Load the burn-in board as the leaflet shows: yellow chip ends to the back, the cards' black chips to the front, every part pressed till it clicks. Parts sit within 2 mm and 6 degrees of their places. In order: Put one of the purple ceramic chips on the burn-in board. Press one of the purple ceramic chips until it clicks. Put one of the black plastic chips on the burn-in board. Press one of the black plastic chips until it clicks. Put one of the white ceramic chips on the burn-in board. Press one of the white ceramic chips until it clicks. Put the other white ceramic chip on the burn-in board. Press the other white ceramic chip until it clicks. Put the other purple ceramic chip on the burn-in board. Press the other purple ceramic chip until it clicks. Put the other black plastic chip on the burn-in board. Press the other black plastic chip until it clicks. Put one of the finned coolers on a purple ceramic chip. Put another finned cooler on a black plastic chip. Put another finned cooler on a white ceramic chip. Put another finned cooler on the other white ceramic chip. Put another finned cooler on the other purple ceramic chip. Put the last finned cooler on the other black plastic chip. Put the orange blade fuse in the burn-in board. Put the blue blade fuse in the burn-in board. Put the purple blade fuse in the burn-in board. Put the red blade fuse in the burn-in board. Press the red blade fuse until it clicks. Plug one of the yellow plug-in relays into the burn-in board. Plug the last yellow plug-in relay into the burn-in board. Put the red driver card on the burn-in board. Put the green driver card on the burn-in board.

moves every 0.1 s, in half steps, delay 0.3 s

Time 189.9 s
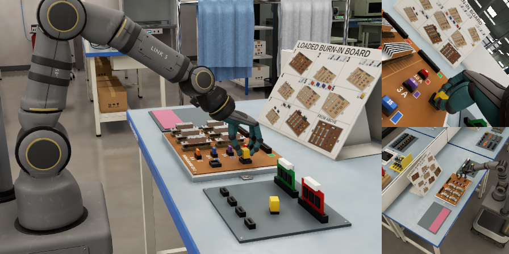C516 R530587505508600503597492524011t514525604i519548606m503549605e437505470

R500530498t504536481i498475486m501487494
R500534498t505536481
R500534498i499475486m500486493
hold
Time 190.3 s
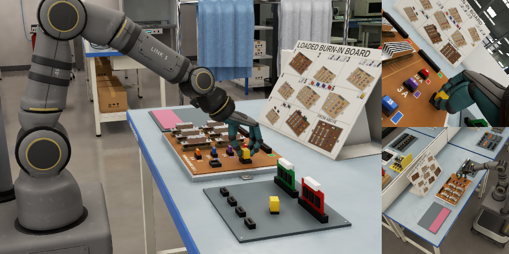C516 R530588505508600503597491524010t513526604i518548605m504549605e437505470

hold
hold
R502530496
hold
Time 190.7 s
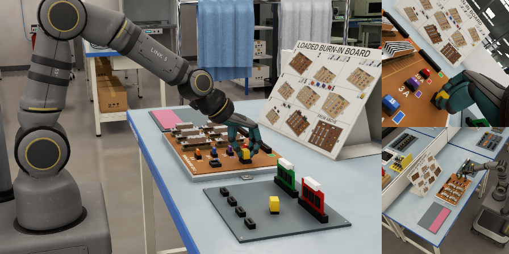C516 R530588505509600503597490524009t513527604i518548605m503549605e438505471

hold
R502514496
R502502496t503529487i499481491m502490496
R502500496t501510497i499493498m501497499
R500500496t500499500i501500500m499500500
Rt500499500i501501500m499501500
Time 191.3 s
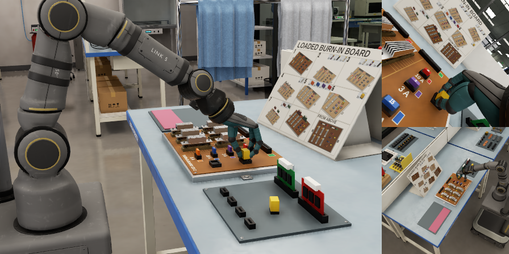C516 R530588505509600503597491524009t513526604i518548605m502549604e438505471

Rt500499499i501501499m499501499
Rt500498499i500502499m500502499
Rt500495500i500507500m500506500
Rt500495501i500508500m500508500
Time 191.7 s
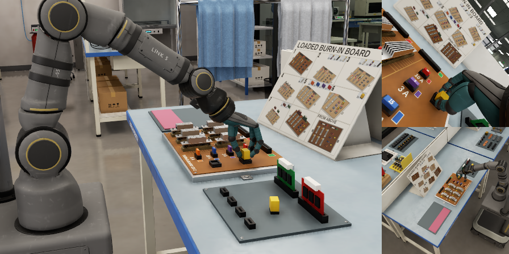C516 R530588505508600503597492524013t513524604i518550606m502551605e437505470

Rt500498501m501506500
Ri500502500
R502496498
R502476494
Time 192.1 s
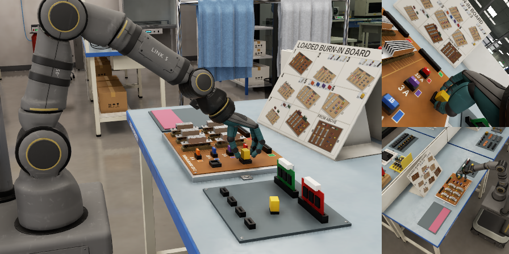C516 R530588504508600503597492524024t513520604i518557605m502557605e437505470

R504456482500502500500m501500501
R507448448500508502500
R510454408500516504500
R513470374500522506500m500499500
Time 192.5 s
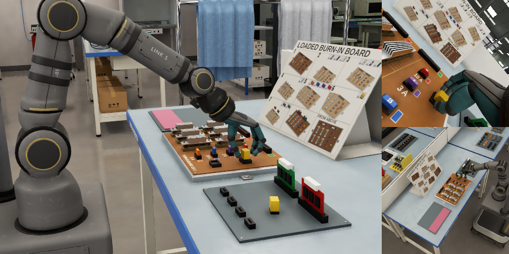C516 R530587504508600503597492524025t513520604i518558605m503559605e437505470

R515482358500524506500
R515492352498526506500
R515498352498526506500
R515502350498526506500
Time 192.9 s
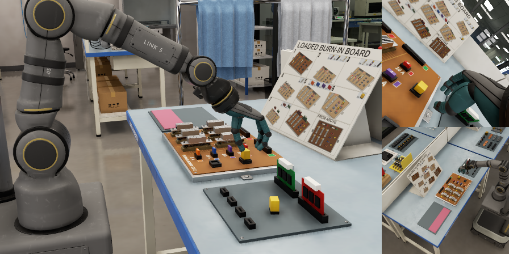C516 R531580490506600502599494516025t513520604i518558605m503558605e433504467

R515504352498526506500
R515510354498524506500
R513518364498524506500
R512526388500518504500
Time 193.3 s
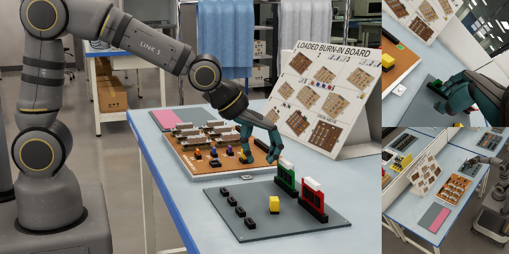C516 R533580467503600501600497502025t513520604i518558605m503558605e433504465

R506530418500514502500
R505524452
hold
R502506492
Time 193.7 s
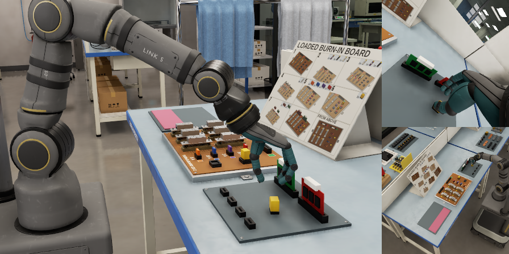C516 R535582446500600501600500490025t513520604i518558605m503558605e438505463

hold
hold
hold
hold
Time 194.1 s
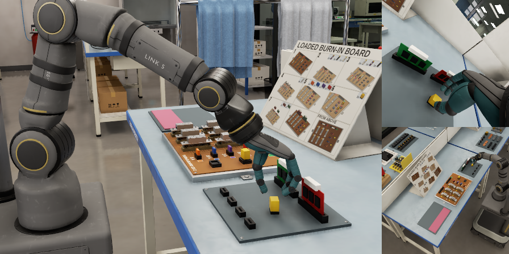C516 R536585442500600500599500488025t513520604i518558605m503558605e441506462

hold
R500500502
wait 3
R500506500500492502500
R500514500500486502500
R500522500
R502528498500492500500
